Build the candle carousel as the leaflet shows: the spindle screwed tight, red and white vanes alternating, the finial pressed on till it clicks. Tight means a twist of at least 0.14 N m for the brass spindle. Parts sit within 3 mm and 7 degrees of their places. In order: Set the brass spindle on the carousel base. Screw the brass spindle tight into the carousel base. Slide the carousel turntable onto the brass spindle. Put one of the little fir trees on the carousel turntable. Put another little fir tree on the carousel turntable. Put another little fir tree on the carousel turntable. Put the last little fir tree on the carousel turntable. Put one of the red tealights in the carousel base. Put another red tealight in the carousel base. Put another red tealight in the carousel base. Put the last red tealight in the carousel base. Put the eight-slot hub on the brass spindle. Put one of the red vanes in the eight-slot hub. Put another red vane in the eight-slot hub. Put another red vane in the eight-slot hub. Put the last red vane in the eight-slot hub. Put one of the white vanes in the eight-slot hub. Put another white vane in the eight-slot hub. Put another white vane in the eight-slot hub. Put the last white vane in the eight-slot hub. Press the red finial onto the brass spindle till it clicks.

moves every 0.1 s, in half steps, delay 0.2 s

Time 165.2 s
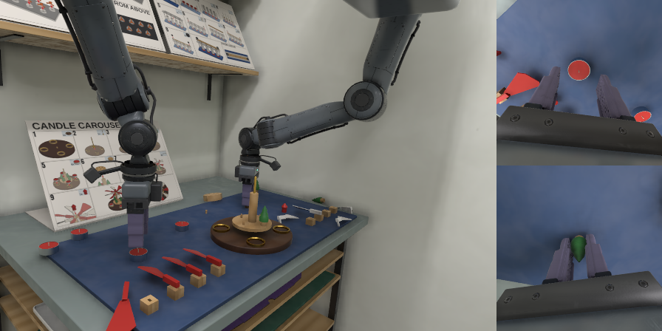C511 R506583510500600500479500402022e577494466 L449575412500600500483500599055e442451361

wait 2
R500484500
R499466494
R499462463500498500500
R497468427500496500500
R495472402500496500500
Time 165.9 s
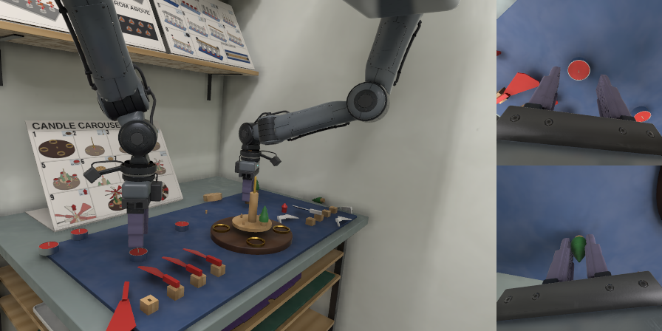C511 R506578509500600500479500402022e579495466 L449575412500600500483500599055e442451361

R491472391500496500500
R490472387498496500500
R493474385498494500500
R494474389500494500500
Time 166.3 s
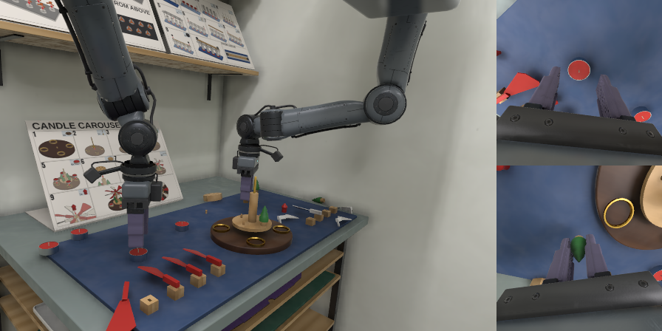C511 R504571486500600500483500402022e587496461 L449575412500600500483500599055e442451361

R494480396500496500500
R494496422498496500500
R496508450
R497508477
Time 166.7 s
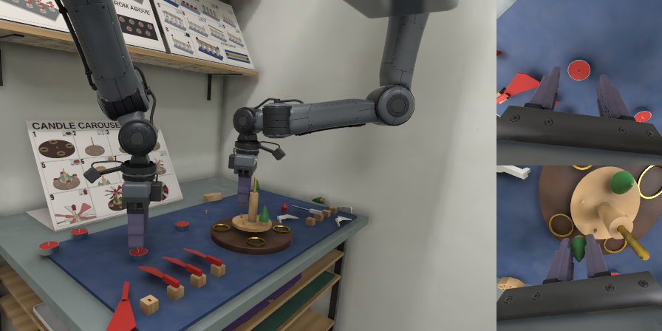C511 R503567463499600501486501401022e590496460 L449575412500600500483500599055e442451361

R499504494
hold
R500500500
hold
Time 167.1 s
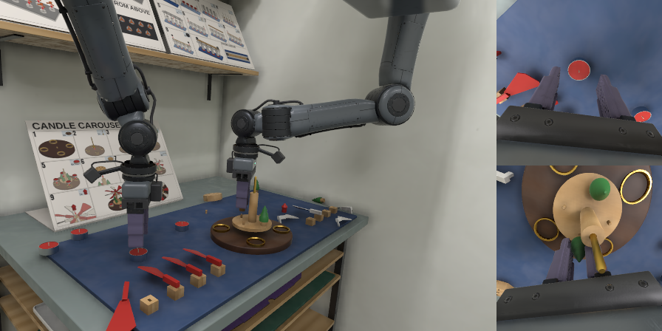C511 R502568458500600500487500401022e589496458 L449575412500600500483500599055e442451361

R500504500
R498508500
R498510500
R500510500
R502510500
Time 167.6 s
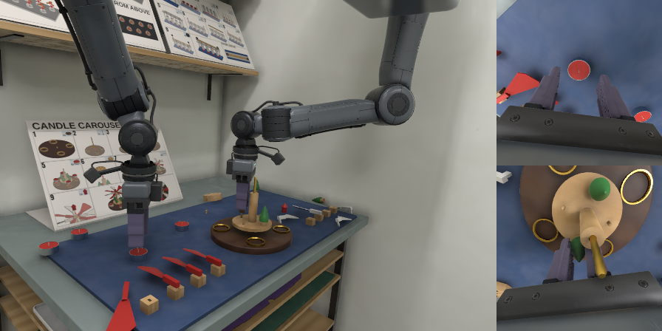C511 R502569458500600500487500401022e589496457 L449575412500600500483500599055e442451361

R500508500
R500508500
R500508500500502500500
R500508500
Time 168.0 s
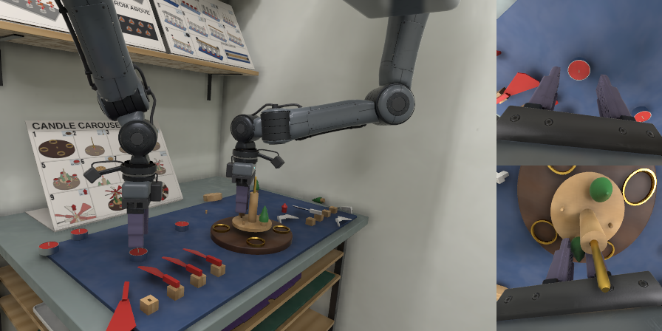C511 R502571458500600500487500401022e588496456 L449575412500600500483500599055e442451361

R500508502500502500500
hold
hold
hold
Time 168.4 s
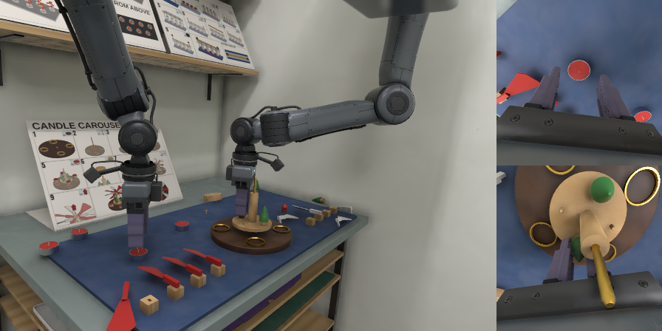C511 R502573458500600500485500401022e588496455 L449575412500600500483500599055e442451361

R500500500500500500511
hold
hold
hold
hold
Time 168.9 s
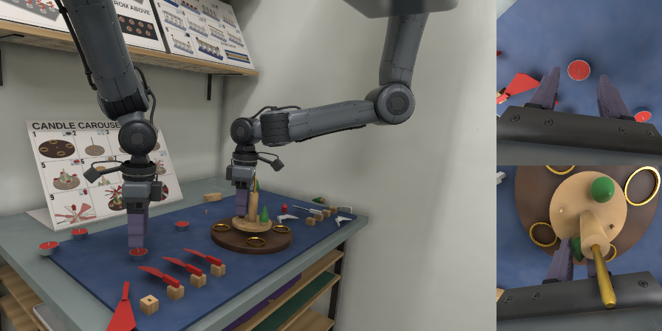C511 R502573458500600500485500401030e588495455 L449575412500600500483500599055e442451361

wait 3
R500478500
R500452500
R500434502
R501426504500498498509
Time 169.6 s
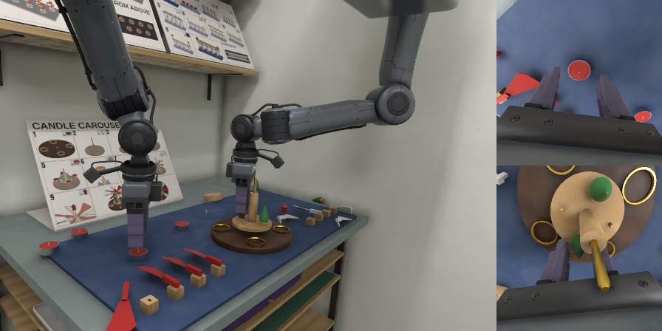C511 R502569458500600500485500401033e588496456 L449575412500600500483500599055e442451361

R503416521500490498500
R507416547500478500500
R509450580500460500500
R512492606500448498500
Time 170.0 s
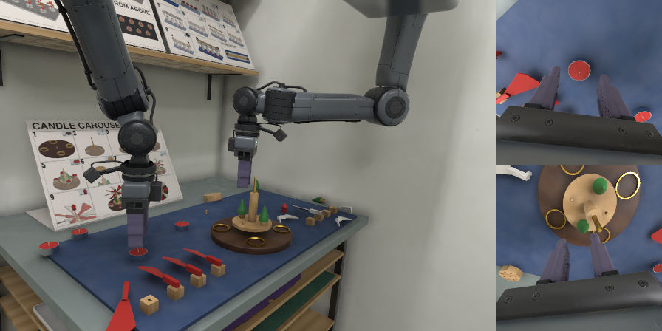C511 R503552462500600500491500400033e590496466 L449575412500600500483500599055e442451361

R514518614500444498500
R514528614500442500500
R516532615500442500500
R513532616500444500500
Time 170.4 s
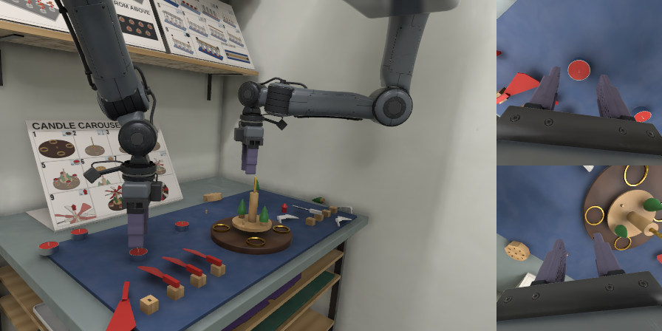C511 R506550485500600500530500405042e593496468 L449575412500600500483500599055e442451361

R513532616502444500500
R511532616502444500500
R514532614502444500500
R512530614501444502500
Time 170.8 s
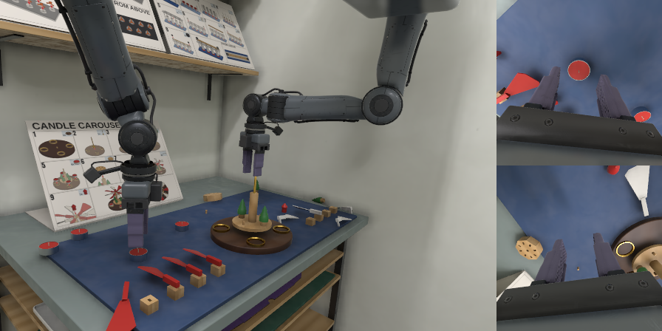C511 R509558510500600500568499427042e589496467 L449575412500600500483500599055e442451361

R514530614500444500500
R514530614500444500500e465484568
R512528614502444500500e470478575
R512528604502448500500
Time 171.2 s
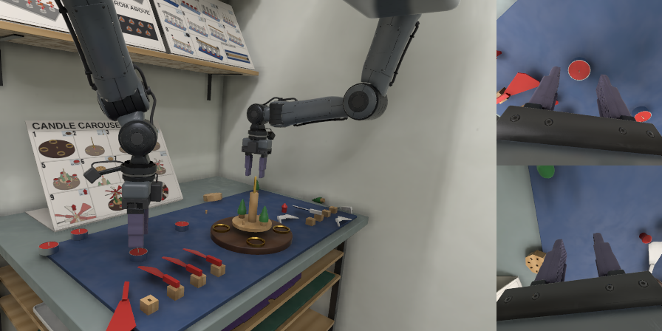C511 R512565536500600499593499462042e581494477 L449575412500600500483500599055e442451361

R510522585502460500500
R508514560502472500500
R504508528500484500500
R500502508
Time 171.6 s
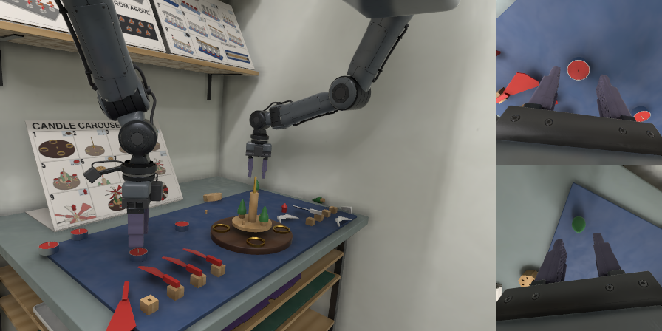C511 R515570557500600500600500497042e575488495 L449575412500600500483500599055e442451361

hold
hold
R502518499
R503536497
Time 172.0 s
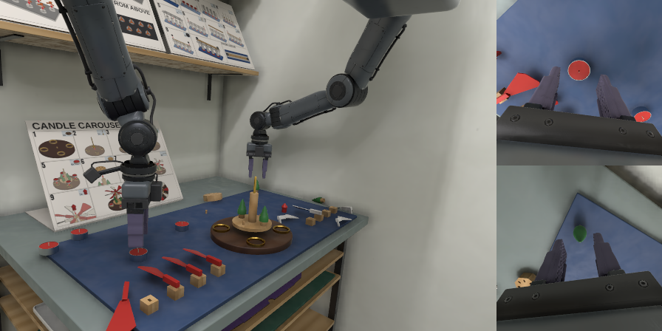C511 R515571559500600500600500502042e574486499 L449575412500600500483500599055e442451361

R500542498
R498540500
R498532501
R500524500
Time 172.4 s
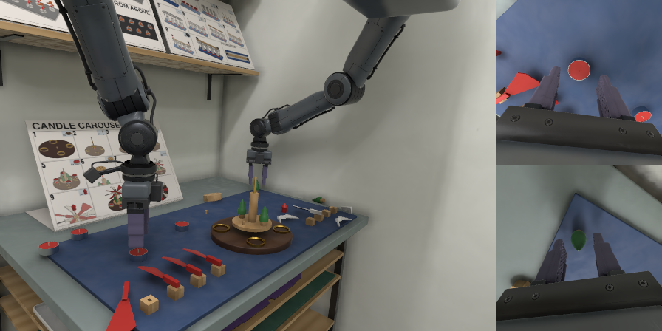C511 R515579558500600500600500501042e572485501 L449575412500600500483500599055e442451361

R502512500
hold
hold
R500500500500500500460
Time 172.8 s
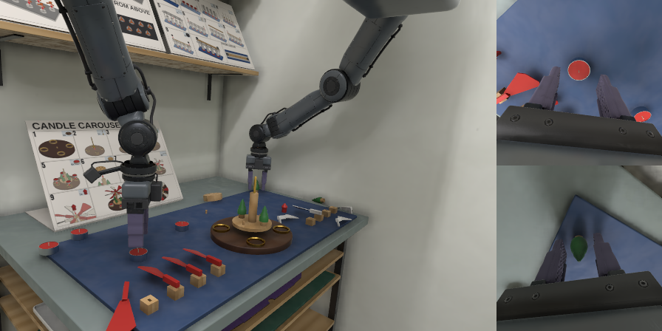C511 R515583558500600500600500501042e569482503 L449575412500600500483500599055e442451361

R500500500500500500460
R500500500500500502460
hold
R500500500500500500461
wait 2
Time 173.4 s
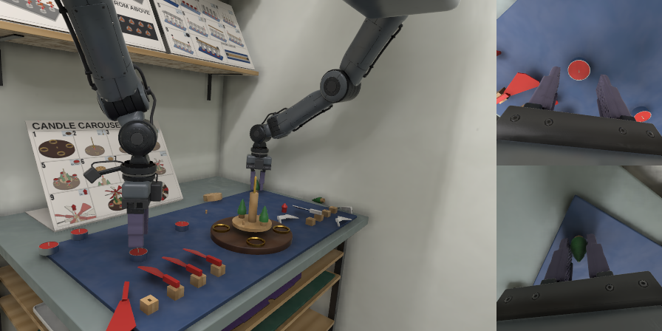C511 R515583558500600500600500501023e570483503 L449575412500600500483500599055e442451361

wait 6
Re497506487
hold
R499492498e502508484
R502474500e511514478
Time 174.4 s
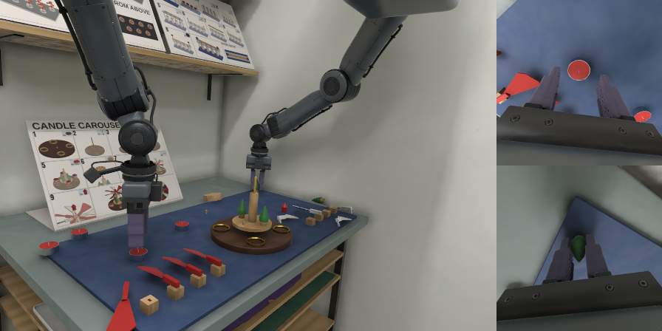C511 R515583559500600500600500501022e569483502 L449575412500600500483500599055e442451361

R500450498
R500424498
R500402500
R500388498
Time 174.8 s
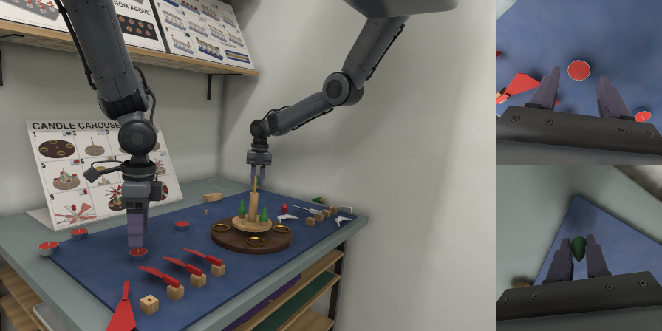C511 R515577558500600500600500501022e572486498 L449575412500600500483500599055e442451361

R498384489500502500500
R495384476501506502500
R492394455502512507500
R492410432505516512500
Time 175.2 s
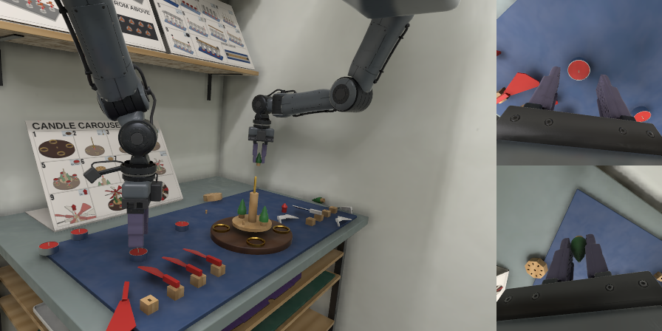C511 R515553557499600501600501501022e575490490 L449575412500600500483500599055e442451361

R489432409506520516500
R486456394508524518500e551518418
R484476387507528520500e575516430
R484488385507528520500e588510451
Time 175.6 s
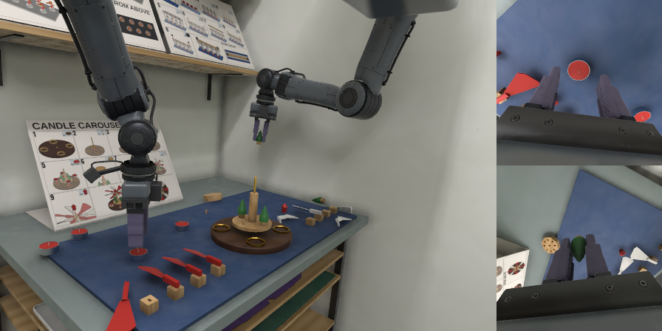C511 R513532543490599506599510489022e577494474 L449575412500600500483500599055e442451361

R485494383504528515500
R485496381501528513500
R486498379500528508500
R488498378495528503500
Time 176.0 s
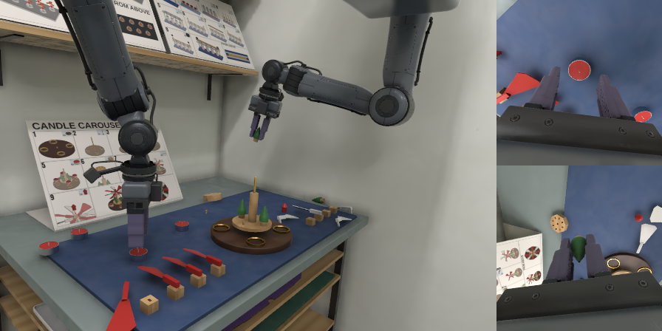C511 R510528518480597515592524469022e596496464 L449575412500600500483500599055e442451361

R490498380492528500500
R491500376489528495500
R493504377486528490500
R493506377482528488500
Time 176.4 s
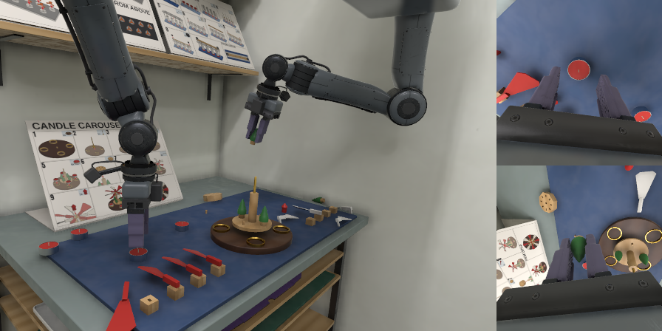C511 R507528491480596518582527450022e606494477 L449575412500600500483500599055e442451361

R494520381481528485500
R494542389483526486500
R495560410486520488500
R497568436490514491500
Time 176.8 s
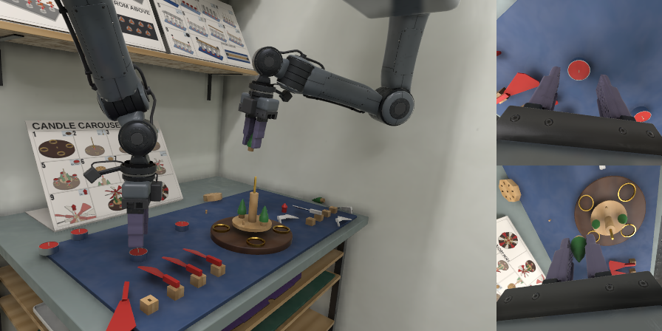C511 R505530464491599510571513431022e597495476 L449575412500600500483500599055e442451361

R498574456493510496500
R497580468494506499500
R498582481496504499500
R500582490498504500500
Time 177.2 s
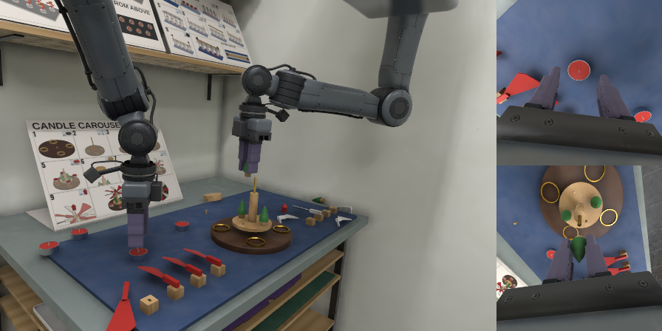C511 R504545449499600502562502422022e593496468 L449575412500600500483500599055e442451361

R499576494
R500564498500500500500
R500542502
R500516502
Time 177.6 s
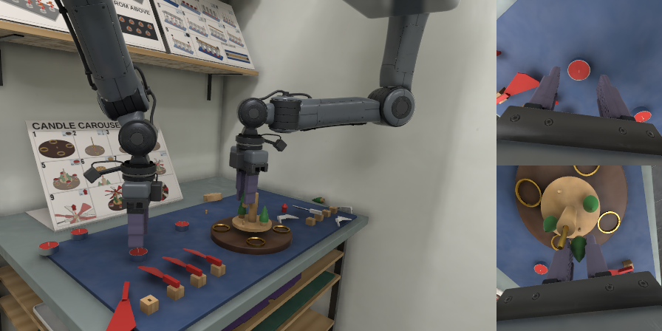C511 R504563445500600500560500420022e592496463 L449575412500600500483500599055e442451361

hold
hold
R500502500
R498506500
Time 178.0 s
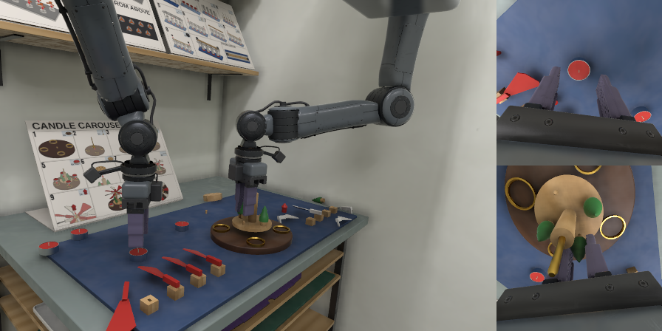C511 R504568446500600500560500420022e591496463 L449575412500600500483500599055e442451361

R499508498
R499508498
R500508500
R500508502
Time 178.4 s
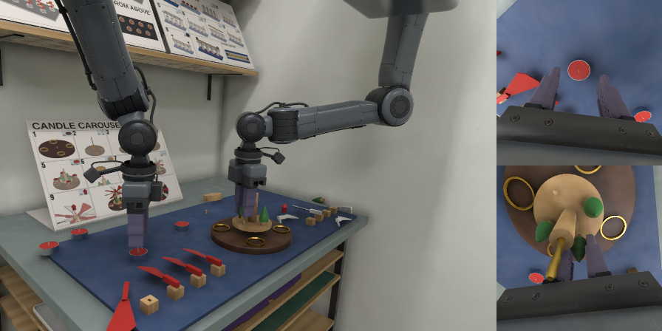C511 R504569445500600500560500420022e591496463 L449575412500600500483500599055e442451361

R500510500
R500510498
R500508500
R500508500
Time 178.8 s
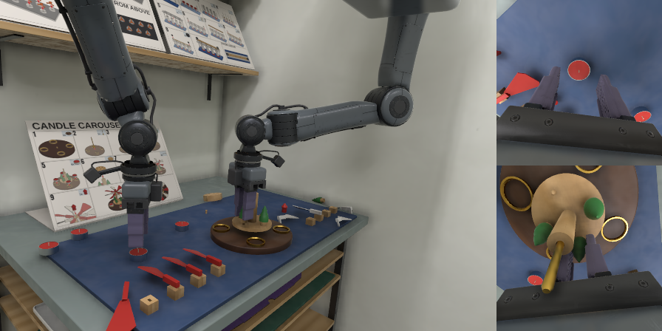C511 R504571445500600500560500420022e590496462 L449575412500600500483500599055e442451361

R500506500
hold
hold
R500502500500500500511
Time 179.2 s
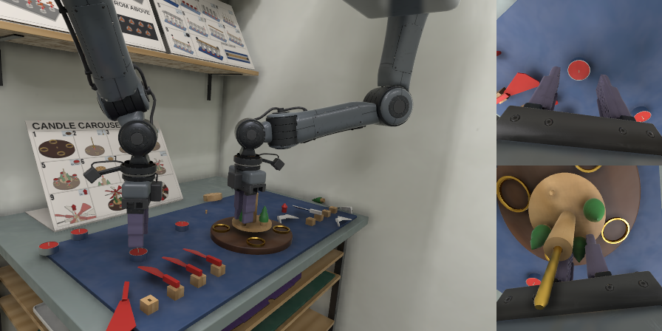C511 R504573445500600500560500420022e590496462 L449575412500600500483500599055e442451361

hold
hold
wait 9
R500476500
R500452500
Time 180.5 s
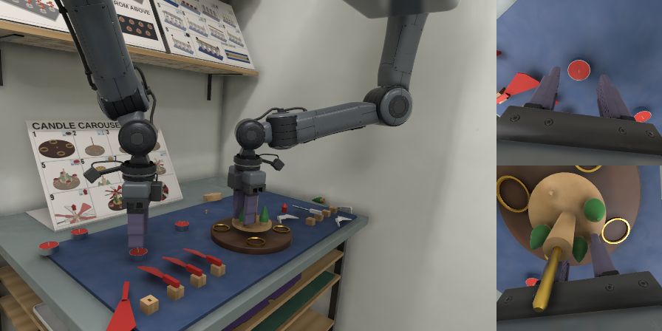C511 R504573445500600500560500420033e590496462 L449575412500600500483500599055e442451361

R500436502
R500424502501500502500
R501406504503502505500
R507398514505506505500
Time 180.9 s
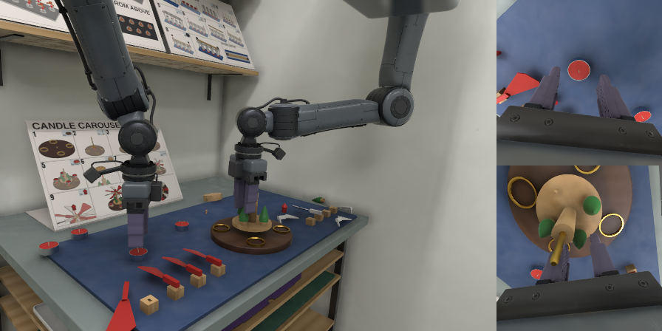C511 R504564445500600500560500420033e592496463 L449575412500600500483500599055e442451361

R522418544504518507500
R539452575503530511500
R552494593502538511500
R555524598502540509500
